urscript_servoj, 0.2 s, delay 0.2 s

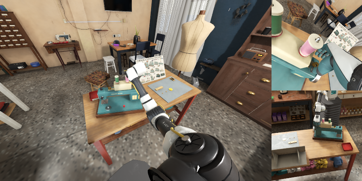R joints 40 28 86 11 -91 22, 573 -462 217, 0 0 -100, 87 -49 0, 45, tips 19 17 124, 21 77 125, 4 77 125, -12 78 122, -27 79 109. Torso joints 351. Base. Head -39 38. Camera 76 -57 682, 58 -50 -64, -63 -77 2
servoj([0.6948, 0.4946, 1.5036, 0.1868, -1.5824, 0.3833])
rq_move(135)
set_thumb([0.019, 0.017, 0.124])
set_index([0.021, 0.077, 0.125])
set_middle([0.004, 0.077, 0.125])
set_ring([-0.012, 0.078, 0.122])
set_little([-0.027, 0.079, 0.109])
set_torso([0.351])
set_base([0.000, 0.000, 0.0000])
set_head([-0.6860, 0.6700])

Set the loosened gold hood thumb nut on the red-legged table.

servoj([0.6413, 0.5179, 1.6031, 0.2122, -1.6322, 0.4181])
rq_move(141)
set_thumb([0.015, 0.018, 0.124])
set_index([0.021, 0.075, 0.125])
set_middle([0.004, 0.075, 0.125])
set_ring([-0.012, 0.076, 0.122])
set_little([-0.027, 0.078, 0.109])
